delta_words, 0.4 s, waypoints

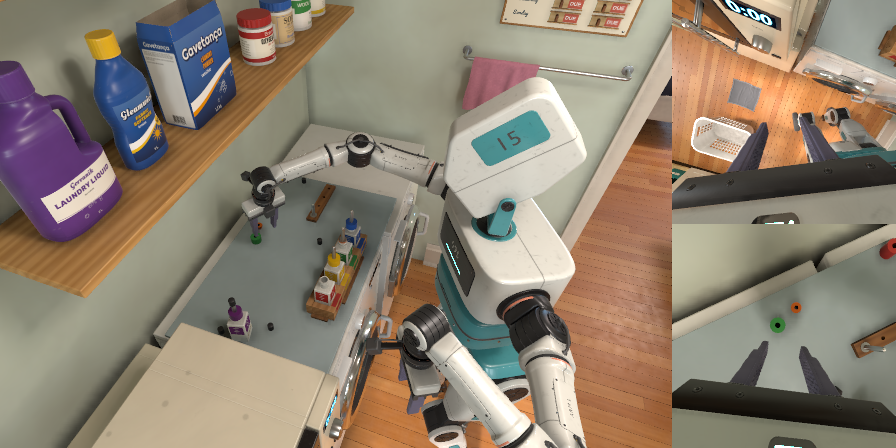R -256 1011 993, -14 97 21, 81 -1 59, 58. L 141 882 375, 0 100 0, -14 0 99, 60. Base. Camera 1121, -1 71 71, 100 1 0

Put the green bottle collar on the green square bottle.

R left 46 down 48 away 30 tipaway 3 ccw 10 tipleft 3 L right 0 B500500500
